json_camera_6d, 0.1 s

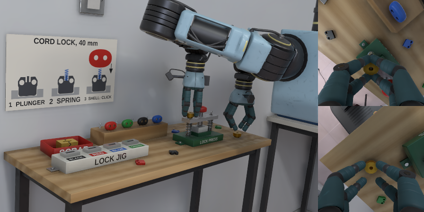R 282 70 1413, -9 98 20, -98 -5 -19, 18, tips 19 -17 131, 19 17 131, -19 17 131, -19 -17 131. L 101 21 1275, -9 98 19, -4 -19 98, 0, tips 19 4 130, 19 -6 130, -19 -4 129, -19 5 129. Base. Camera 360, 9 -98 -19
{"right": {"position": [0.282, 0.070, 1.413], "rotation": [0.174, 0.208, -0.963, -0.981, -0.050, -0.188], "gripper": 0.018, "thumb": [0.019, -0.017, 0.131], "index": [0.019, 0.017, 0.131], "middle": [-0.019, 0.017, 0.131], "ring": [-0.019, -0.017, 0.131]}, "left": {"position": [0.101, 0.021, 1.275], "rotation": [-0.996, -0.078, -0.052, -0.036, -0.192, 0.981], "gripper": 0.000, "thumb": [0.019, 0.004, 0.130], "index": [0.019, -0.006, 0.130], "middle": [-0.019, -0.004, 0.129], "ring": [-0.019, 0.005, 0.129]}, "base": [0.000, 0.000, 0.000]}

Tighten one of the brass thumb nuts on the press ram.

{"right": {"position": [0.282, 0.070, 1.413], "rotation": [0.174, 0.208, -0.963, -0.981, -0.050, -0.188], "gripper": 0.018, "thumb": [0.019, -0.017, 0.131], "index": [0.019, 0.017, 0.131], "middle": [-0.019, 0.017, 0.131], "ring": [-0.019, -0.017, 0.131]}, "left": {"position": [0.100, 0.021, 1.276], "rotation": [-0.764, -0.189, 0.617, 0.639, -0.089, 0.764], "gripper": 0.000, "thumb": [0.018, -0.003, 0.126], "index": [0.019, 0.007, 0.123], "middle": [-0.019, 0.008, 0.123], "ring": [-0.019, -0.007, 0.123]}, "base": [0.000, 0.000, 0.000]}
